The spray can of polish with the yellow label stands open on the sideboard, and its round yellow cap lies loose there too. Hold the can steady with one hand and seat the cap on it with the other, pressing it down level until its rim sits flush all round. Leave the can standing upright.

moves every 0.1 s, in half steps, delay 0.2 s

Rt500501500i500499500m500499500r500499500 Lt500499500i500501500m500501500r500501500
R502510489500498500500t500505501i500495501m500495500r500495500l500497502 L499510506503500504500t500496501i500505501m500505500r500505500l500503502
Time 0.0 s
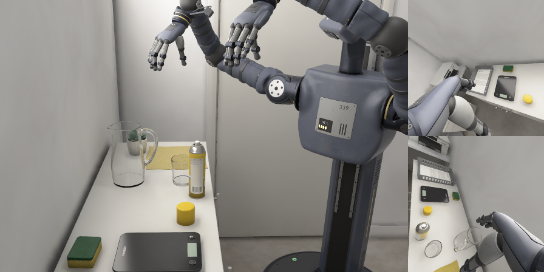C520 R474564596500600500432500426096t515488623i521606624m504606625r487607622l472604602e513567670 L524543510500600500568500574096t515512623i521394624m504394625r487393622l472396602e610528503

R503526475500496498500t500504501i500494501 L499528514506498509500i500506501
R506546458497494496500t500507501i500494501m500495500r500495500l500497502 L496548523511496514500t500493501i500506501m500505500r500505500l500503502
R508558444497490494500m500495500r500495500l500496502 L494562532514496520500m500505500r500505500l500504502
R510568433497488494500t500506501m500499500 L493572540517496523500t500490502i500504501m500502500
R511574427497488493500t500513501i500494501m500497500r500498500 L494580544519494525500t500499500i500501500m500502500e515524459
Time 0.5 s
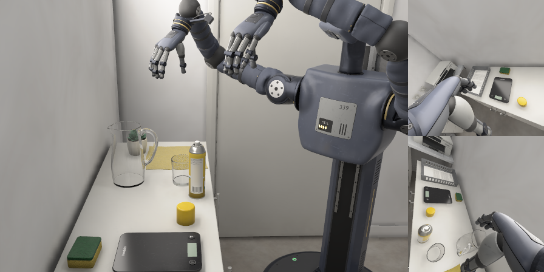C520 R475570590502600499435500424090t515494624i521599626m504601625r488601622l472601604e512569669 L523550514492600505566501575091t515506624i521401626m504399625r488399622l472399604e612530499

R510574423495488493500t500503500i500499500m500499500 L495584548521494525500t500493501i500503500m500502500e510524464
R508574421495488495500t500497499m500498500 L493584550519494525500t500503499i500498499m500501500
R508574421495488495500i500503499 L493584550519494527500t500495500i500502500m500503500
R509576419495488493500 L493584550519494527500t500504499i500498500m499500500
R509574419495488493500t500498500 L493584550521494527500m500499500
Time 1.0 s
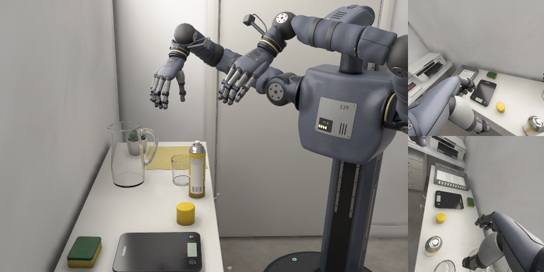C520 R477590570508600497444502417083t515500625i521596626m504598625r488598622l472598606e510566666 L520571527469593520562504579082t515500625i521404625m504403625r488402622l472402606e615537488

R509574419495488495500 L493584550521494527500m500499500e478534492
R507574419495488495500 L493584548519494525500
R508574421495488493500 L493586548519492525500t500501500
R508576423493488493500 L490588547519492527500
R508580423493488495500 L490590547519494527500e441606491
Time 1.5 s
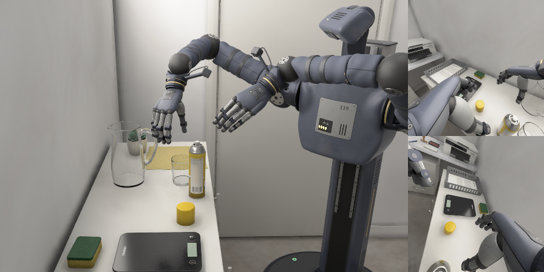C520 R480610549515599495454502411086t515496624i521597625m504597625r488598622l472598606e505557652 L518593541447578533557504582086t515503624i521402626m504403625r488402622l472402606e610546484

R511584429495488495500 L488590543519494527500e441650487
R514588432495488495500 L487590539521494527500e452678493
R514586444495490495500e482516459 L486584533519494525500e470674504
R515578459495490495500e476542449 L487576527517494523500e488658512
R513564473497492496500e483538464 L487562519512496520500e503630516
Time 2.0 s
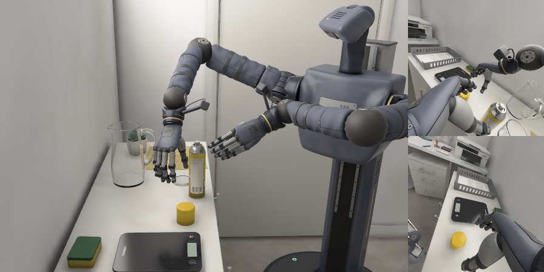C520 R483632530521597493465501406086t515496624i521597625m504597625r488598622l472598606e497557632 L514617553429556542551501586086t515503624i521402626m504403625r488402622l472402606e596578483

R509548484497494496500e491520473 L490546514509498515500e511602514
R507528493e497506484 L495528507e510564510
R504512499e499502494 L500510500503498504500e505526503
hold
R500498500 L500500500
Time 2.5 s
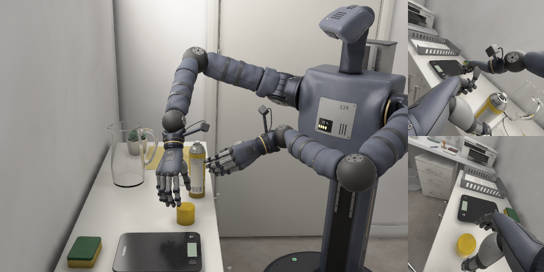C520 R486646525525597493470500405086t515496624i521597625m504597625r488598622l472598606e493564622 L511629556421543544549500587086t515503624i521402626m504403625r488402622l472402606e595609486

hold
hold
R502512500t500505500i500494500m500495500r500495500l500499500 L483516509t500495500i500504500m500505500r500505500l500501500e501534514
R504526499 L467534518e500566535
R506536497t500505500i500495500m500495500r500495500l501500500 L456546525t500495500i500504500m500505500r500505500l501500500e501582549
R506538497t500505500i500494500m500495500r500495500l501494503 L454548527t500496500i500503500m500505500r500505500l501506503e500578555
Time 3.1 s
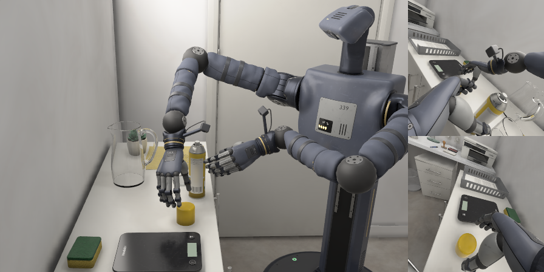C520 R486646525525597492470500405084t515497624i521596625m504596625r488597622l472598606e493564622 L510630557421542544548500588084t515503624i521403626m504404625r488403622l472402606e595612487

R508534499t500505500i500494500m500495500r500495500l501486504 L458546524t500495500i500504500m500505500r500505500l501514504e502566553
R508528499t500505500i500494500m500495500r500495500l500493502 L463538521m500505500r500505500l500507502e501550547
R506520499t500504500i500494500m500495500r500495500l500498501 L472528515t500496500i500503500m500505500r500505500l500502501e503536536
R504516499t500504500i500495500m500495500r500495500l500496500 L481520510t500496500i500504500m500505500r500505500l500504500e503526526
Rt500504500i500495500m500495500r500495500 Lt500496500m500505500r500505500e503514514
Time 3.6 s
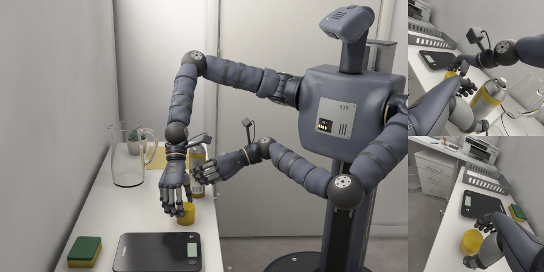C520 R488655524525597492470500405067t515506624i521586625m504588625r488588622l473586609e492567618 L498642563421542544548500588069t515495624i521410626m504412625r488412622l473414609e596630501

Rt500504500i500495500m500495500r500495500l500495500 Lt500496500i500504500m500505500r500505500l500505500
Rt500504500i500495500m500495500r500495500l500497500 Lt500496500i500504500m500505500r500505500l499503500
Rt500504500i500495500m500495500r500495500l500496500 L500500500t500496500i500504500m500505500r500505500l500504500
Rt500499500i500501500m500495500r500495500 Lt500496500i500504500m500501500r500505500l500504500
Ri500501500m500493500r500493500l500494500 L500500502t500501500i500504500m500499500r500505500l500504500
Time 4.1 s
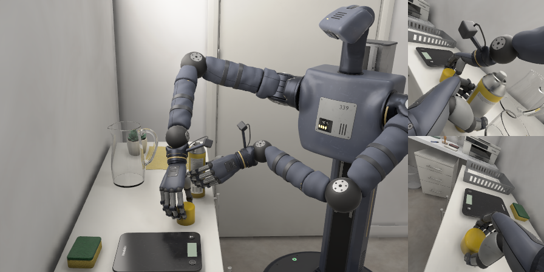C520 R488658524525597492470500405054t515511624i521579625m504580625r488581622l473582609e492568617 L496644565421542544548500588057t515489624i521415626m504419625r488419622l473418609e596634504

Rt501513499i500494499m500498499r500495500 Li500504500r499500500l500504500
R500496500t502532494i500484497m500495498 Li500505500r500499500l500504500
R500480500t503546487i499478495m500491497 Li500505500l500504500
R502458502t503542488i499478495m500488497 Li500506500l500504500
R503434504500494500500t504541487i499474494m500484496r500497500l500497500 Lt500486499i500506499m500504499r500502500l500499500
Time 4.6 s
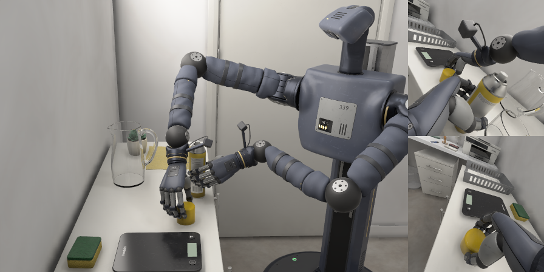C520 R488657524525597492470500405050t515513624i521577625m504578625r488573622l473575609e492568617 L496645565421542544548500588056t515491625i521421626m504419625r487422622l472424609e596634504

R502414510500490500500i499473494 Lt502470495i500513497m500508498r500504499
R503400518500486500500m501484496 Lt503455487i499521494m500512497r500506499
R505394526500484500500 Li499523494r500506499
R509394535500484500500i500474493r500494499 Lt503457487i499526494m500513498l500502500
R510398545500484500500
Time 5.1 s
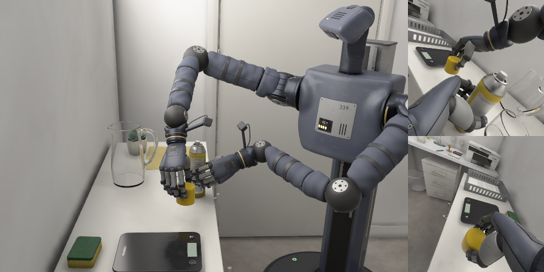C520 R489639526525597494476500403045t515517624i520577625m504577625r488571622l473572609e494563626 L496645565421542544548500588050t516487624i521423625m504421625r487423621l472425609e596634504

R511406557500484500500 Li500526493m501513497r501506499
R512414567502484498500r500500499
R515426579502484498500t504540486r500502500
R519440590502484500500r500501500
R519462592502484500500r501496499
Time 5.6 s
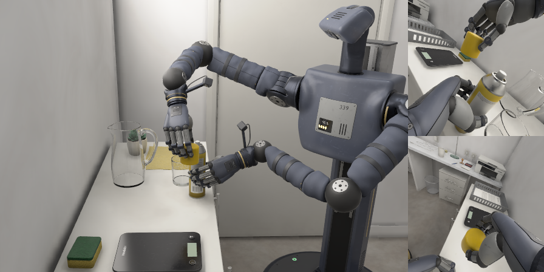C520 R491613540525597497490499400045t515517624i521576625m504577625r487568621l473572609e498562642 L496645565421542544548500588049t516487625i521423626m504422625r487423621l472427609e596634504

R516484585502486500500
R512504565502490498500
R508514545502492498500
R504514524
R501506508
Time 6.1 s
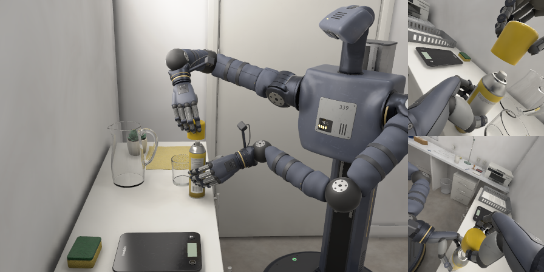C520 R496604562526597500503499400045t515517624i521576625m504577625r488568621l473572609e504573659 L496645565421542544548500588049t516487625i521424625m504422625r488423621l472427609e596634504

hold
hold
R500512502
R501524504
R501534504
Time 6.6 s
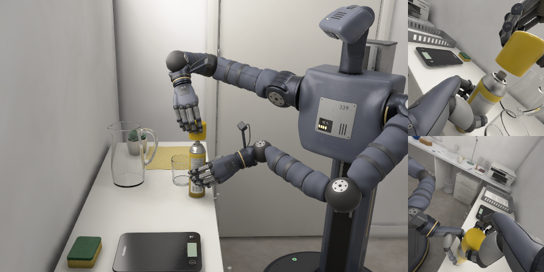C520 R496607565526597501505500400045t516517624i521576625m504577625r488568621l473572609e505576662 L496645565421542544548500588049t516487625i521424625m504422625r488423621l472427609e596634504

R500536502
R500536500
R500532500
R500526500498500500500t503542486r500499500
R500522502
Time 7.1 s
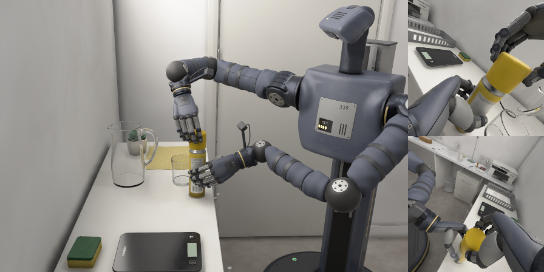C520 R496615565526596501505500400047t516515624i522576625m504577625r488568621l473572609e505579663 L496645565421542544548500588049t516487625i521424625m504422625r488423621l472427609e596634504

R500524502
R500532500
R500536502i498475494m500486496r500498500
R498540502
R498540502
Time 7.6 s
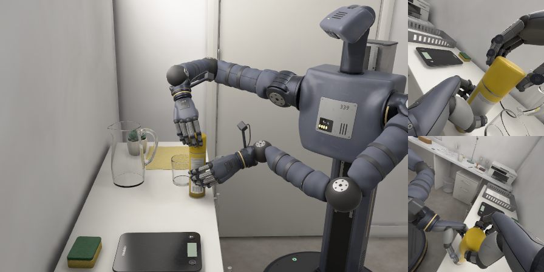C520 R496617565526597499505498400048t517514624i522577625m505577625r488568621l473572609e505580664 L496645565421542544548500588049t516487625i521424625m504422625r488423621l472427609e596634504

R498536502r501500500
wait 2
L496502499
Rt500544486m500487498r500499500
L498502498
hold
R499528504t500528494i499485497m500492498 Lt501472494i499515497m500508498r500503500
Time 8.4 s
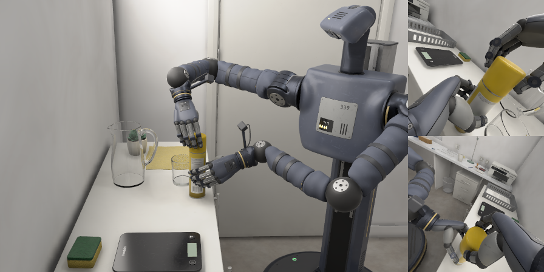C520 R496619565526597499505498400048t519514624i521577625m504577624r488568621l473572609e505581664 L496645565421542544548500588049t516487625i521424625m504422625r488423621l472427609e596634504

R498516502t500505500i500497500m500498500r501500500 Lt500495500i500503500m500501500r500501500
R498504502t500499500i500501500m500501500r500501500l500501500 Lt500501500i500499500m500499500r500499500l500499500
R498494502t500497500i500502500m500502500r500503500l500503500 Lt500502500i500498500m500498500r500497500l500497500
R498480502t500497500i500503500m500503500r500504500l500505500 L506498497t500502500i500496500m500496500r500496500l500495500
R494464501t499493499i500505500m500506500r500508500l500509500 L522488488t500505499i500494500m500494500r500493500l500491500e521516490
R489448498t498488500i499515500m500514501r500519501l500515499 L541476478t499512499i500487500m500486500r500486500l500484499e533524482
R485434497t497485500i499518500m500518501r500519501l500519497 L555470469t499514499i500483499m500483500r500484500l500481496e538516466
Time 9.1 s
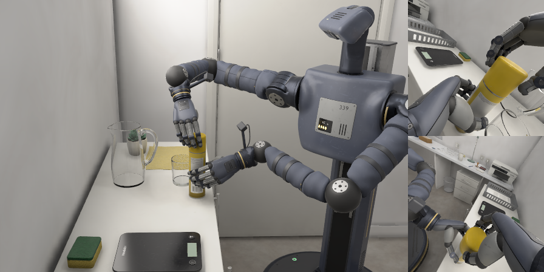C520 R496617566526596501505499400054t519511624i522580625m504580625r488571621l473575610e505580663 L496645565421542544548500588056t516491625i521421626m504419625r488420622l472424609e596634504

R481424497t497490500i499515499m500512500r500518500 L563466466t499510500i500487500m500488500r500488500e536502455
R480420500i500504500r500511499 L564466464t500504500m500496500e538496452
R482428499t499500500l500503499 L559468467e535496457
R484440499r500503500l500502499 L548474473t500499500e528496466
R489460498t499501500 L533484482e520496476
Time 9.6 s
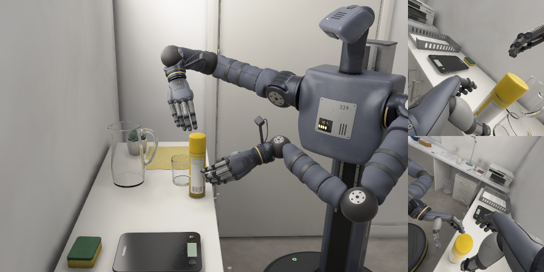C520 R491600565526597501505499400088t516496624i521599625m504597625r488595622l472596607e504572660 L510637557421542544548500588088t515505624i521402626m504402625r487403622l473406607e606637495

R494480499 L517492493e510498488
L504498499
hold
hold
hold
